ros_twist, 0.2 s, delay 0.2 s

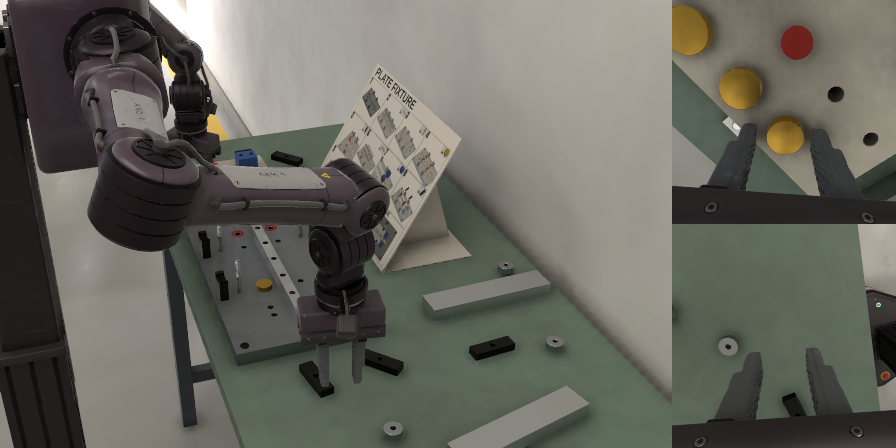R 297 -411 167, 0 0 -100, -99 17 0, 34. L 259 432 48, 0 1 -100, 71 -70 0, 42. Base. Camera -20 -1312 963, 28 82 -50, 95 -33 0

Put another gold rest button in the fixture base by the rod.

right_twist: {linear: {x: 0.000, y: 0.000, z: 0.000}, angular: {x: 0.00, y: 0.00, z: 0.00}}
right_gripper: {position: 0.034}
left_twist: {linear: {x: 0.000, y: 0.000, z: 0.000}, angular: {x: -0.02, y: 0.00, z: 0.00}}
left_gripper: {position: 0.042}
cmd_vel: {linear: {x: 0.000, y: 0.000}, angular: {z: 0.00}}
